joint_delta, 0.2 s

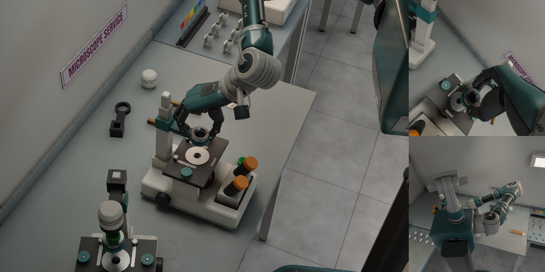R joints 87 35 -114 129 33 -84 109, 436 -42 224, 2 -4 -100, 100 -5 2, 43, tips 15 17 124, 24 74 125, 7 76 125, -10 43 56, -22 42 51. Torso joints 829. Base. Camera 385 862 1186, 3 -68 -73, -99 -9 5

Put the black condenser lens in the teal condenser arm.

R508504507506511497495502t500501500i500501500m499500500r500497506l501498505 B500500500
